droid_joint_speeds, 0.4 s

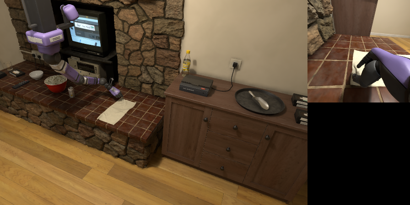R joints -6 32 39 68 -34 67, 555 -184 51, 48 -25 -84, -34 -94 8, 7, tips 15 29 122, 15 66 123, 6 36 84, -8 31 77, -18 32 69. Torso joints 88. Base. Camera -972 -1281 1241, 75 35 -56, 45 -89 3

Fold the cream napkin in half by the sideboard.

[-0.02, 0.21, -0.64, -0.19, 0.16, 0.48, 0.92, 0.000, 0.000, 0.000, 0.000, 0.000, 0.000, 0.000, 0.001, 0.004, 0.000, 0.000, 0.000, 0.000, 0.000, 0.000, 0.000, 0.000, 0.000, 0.000]
